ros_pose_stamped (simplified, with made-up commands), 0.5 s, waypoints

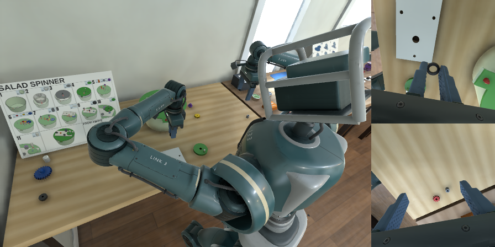R 359 -293 203, 0 0 -100, 87 -50 0, 87. L 405 112 124, -1 1 -100, 93 -36 -1, 21. Base. Camera -19 471 695, 52 -52 -68, -65 -75 9
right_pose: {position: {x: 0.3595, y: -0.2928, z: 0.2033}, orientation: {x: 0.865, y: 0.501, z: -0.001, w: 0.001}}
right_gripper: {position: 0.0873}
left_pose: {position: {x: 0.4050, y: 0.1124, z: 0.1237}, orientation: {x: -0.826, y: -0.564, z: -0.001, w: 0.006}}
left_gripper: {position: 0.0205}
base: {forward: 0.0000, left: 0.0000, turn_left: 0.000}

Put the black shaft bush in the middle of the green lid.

right_pose: {position: {x: 0.3595, y: -0.2929, z: 0.2032}, orientation: {x: 0.865, y: 0.501, z: -0.001, w: 0.001}}
left_pose: {position: {x: 0.5306, y: 0.1433, z: 0.2009}, orientation: {x: -0.680, y: -0.733, z: -0.004, w: 0.005}}
left_gripper: {position: 0.0000}
